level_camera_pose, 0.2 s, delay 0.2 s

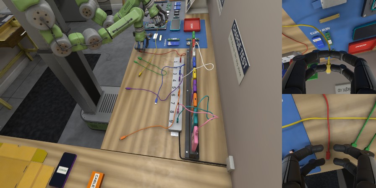R -85 725 976, 2 100 -1, -39 0 -92, 20, tips 18 -19 130, 18 17 130, -18 17 130, -18 -17 130. L 80 619 1092, 55 82 -15, 44 -13 89, 0, tips 18 6 130, 18 -5 131, -18 -13 129, -18 11 130. Base. Camera 756, -11 78 61, 99 14 0
R479681494502600499461500408020t500500500i500500500m500500500r500500500 L520655523555582485544487589000t500500500i500500500m500500500r500500500 B500500500

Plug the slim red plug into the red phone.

R479681494502600498457500410021i500501500m500501500r500499500 Lt500478480i500532468m500530475r500469473
